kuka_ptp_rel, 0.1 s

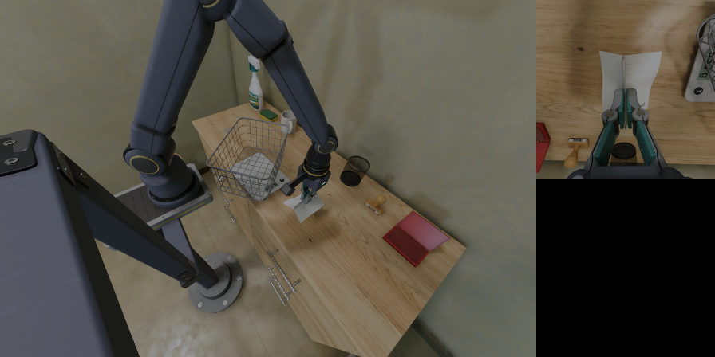R joints 31 31 -3 115 3 34 -41, 428 -210 111, 0 0 -100, -9 100 0, 1. Camera 153 -397 581, 36 52 -77, 82 -57 0

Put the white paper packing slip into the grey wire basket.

PTP_REL {A1 -0.67, A2 -3.49, A3 0.08, A4 0.10, A5 -0.47, A6 3.26, A7 0.25}
GRIP(0.0)
